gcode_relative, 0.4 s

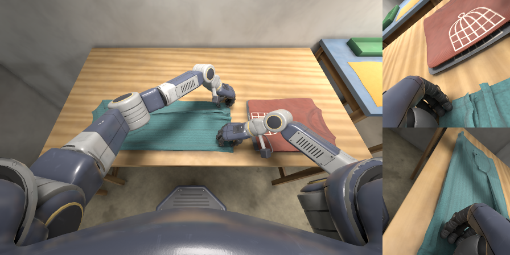R 343 -159 819, 0 0 -100, 17 99 0, 27, tips 15 26 125, 21 68 125, 4 68 125, -12 69 122, -28 71 109. L 547 -162 823, 0 0 -100, -17 99 0, 28, tips 15 -25 124, 21 -68 125, 4 -68 125, -13 -69 122, -28 -71 109. Base. Head 0 62. Camera 97 -1 1434, 47 0 -88, 0 -100 0

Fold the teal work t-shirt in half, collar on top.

T1 G91 G1 X0.8 Y0.8 Z-1.1 A0.0 B0.0 C0.0 S28.7
T1 M100 (thumb) 0.0 -0.9 -0.4
T2 G91 G1 X-0.1 Y0.2 Z-2.7 A0.0 B0.0 C0.0 S27.9
